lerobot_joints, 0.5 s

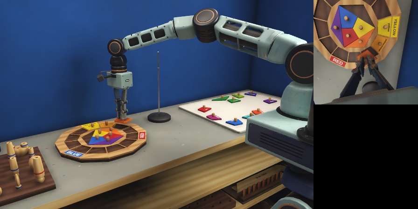R joints -8 71 51 52 -49 74 123, 621 309 74, -1 0 -100, 97 25 0, 11. Torso joints 359. Base. Camera -357 744 448, 81 -51 -30, -53 -85 -2
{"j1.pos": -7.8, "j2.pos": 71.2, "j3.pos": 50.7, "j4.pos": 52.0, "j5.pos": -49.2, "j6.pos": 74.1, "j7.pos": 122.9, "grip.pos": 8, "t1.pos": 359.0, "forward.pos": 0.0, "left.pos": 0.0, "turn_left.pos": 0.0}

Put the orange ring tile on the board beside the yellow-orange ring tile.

{"j1.pos": -10.6, "j2.pos": 74.6, "j3.pos": 49.3, "j4.pos": 46.2, "j5.pos": -49.5, "j6.pos": 74.0, "j7.pos": 122.6, "grip.pos": 0, "t1.pos": 358.6, "forward.pos": 0.0, "left.pos": -0.3, "turn_left.pos": 0.0}
